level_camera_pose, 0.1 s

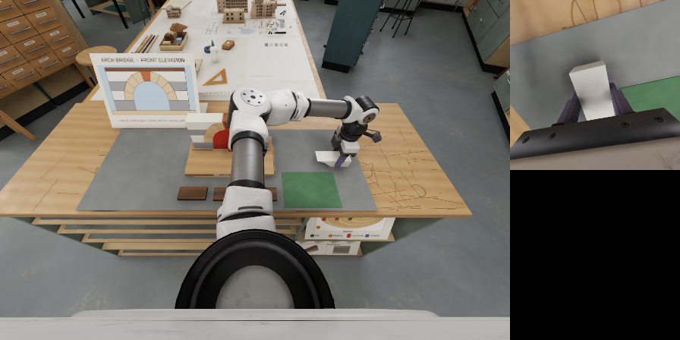R 318 591 472, -1 100 0, -1 0 -100, 49. Base. Head 0 55. Camera 633, 0 82 57, 100 0 0
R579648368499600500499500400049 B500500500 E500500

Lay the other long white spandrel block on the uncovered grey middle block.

R574640370499600500499500400040
